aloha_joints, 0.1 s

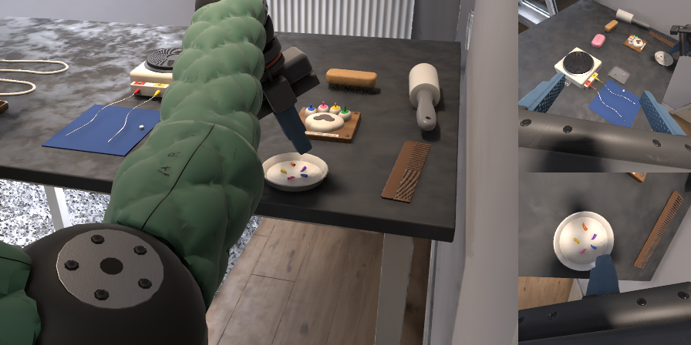R joints 70 16 -77 84 -134 92 -20, 894 47 62, 39 -13 -91, 91 -8 41, 0. L joints 39 100 -44 139 48 -37 -130, 605 438 270, 81 -16 -56, -25 -97 -8, 110. Torso joints 599. Camera 569 -604 444, 32 80 -51, 92 -39 -4
[0.677, 1.751, -0.773, 2.420, 0.836, -0.647, -2.263, 1.00, 1.226, 0.279, -1.344, 1.465, -2.338, 1.602, -0.354, 0.00, 0.599]

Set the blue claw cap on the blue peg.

[0.677, 1.751, -0.773, 2.420, 0.836, -0.646, -2.263, 1.00, 1.297, 0.240, -1.462, 1.424, -2.353, 1.668, -0.567, 0.00, 0.599]
